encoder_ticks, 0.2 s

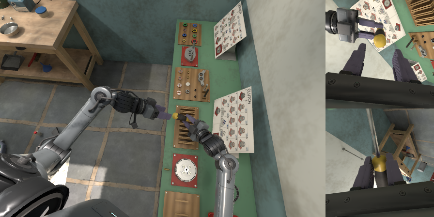R joints 3 3 -17 90 -45 -31 -40, 490 48 1103, 44 73 -52, -80 5 -60, 27. L joints -5 28 1 117 -69 -22 78, 432 149 1190, 43 -67 -60, 43 74 -52, 53. Torso joints 728. Base. Head 31 67. Camera 210 30 1837, 34 20 -92, 52 -86 0
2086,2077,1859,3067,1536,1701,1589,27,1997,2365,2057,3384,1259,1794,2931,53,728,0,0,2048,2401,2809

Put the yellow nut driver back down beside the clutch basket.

2086,2077,1859,3065,1537,1702,1588,1,1996,2364,2056,3383,1260,1794,2929,53,728,0,0,2048,2399,2810
